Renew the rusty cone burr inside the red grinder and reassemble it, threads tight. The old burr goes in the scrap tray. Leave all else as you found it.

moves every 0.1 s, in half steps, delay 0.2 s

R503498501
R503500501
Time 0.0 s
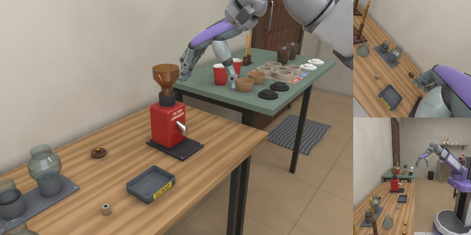C527 R514555397500600500413500550093t515490622i521603619m504605623r487605619l472601598e561518382

hold
Re500500500
Re500498500
Re502496499
R503500501e502496499
Re504496499
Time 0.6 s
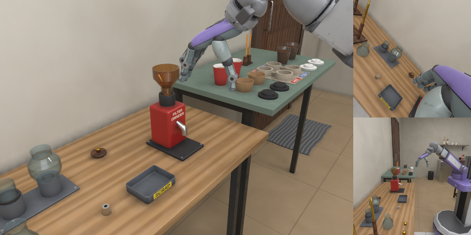C527 R514555397500600500413500550093t515490622i521603619m504605623r487605619l472601598e561518382

Re502496499
Re504494501
Re504492499
Re504494499
Re502494499
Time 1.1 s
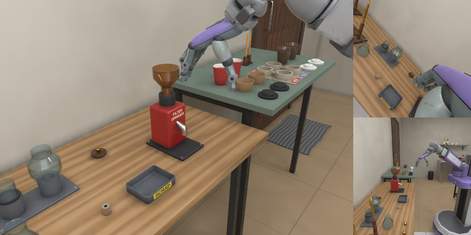C527 R514555397500600500413500550093t515490622i521603619m504605623r487605619l472601598e562517382

Re503494501
Re504492501
Re503494501
Re504492499
Re504492499
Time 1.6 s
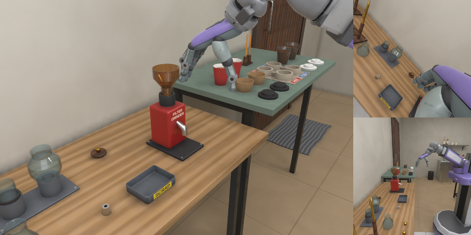C527 R514556397500600500413500550093t515490622i521603619m504605623r487605619l472601598e563515382

R503498501e502494499
hold
R503496501e503494501
hold
hold
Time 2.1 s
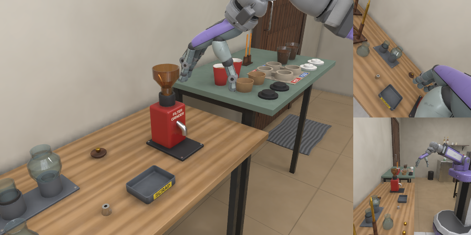C527 R514556397500600500413500550093t515490622i521603619m504605623r487605619l472601598e563514381

hold
hold
hold
B505499500
B516495500
B530490500
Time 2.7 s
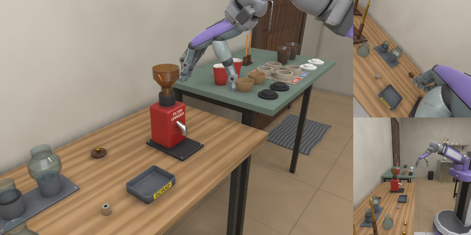C527 R514555397500600500413500550093t515490622i521603619m504605623r487605619l472601598e563513382

B542486501
B548484501
B548484501
B541486500
B531490500
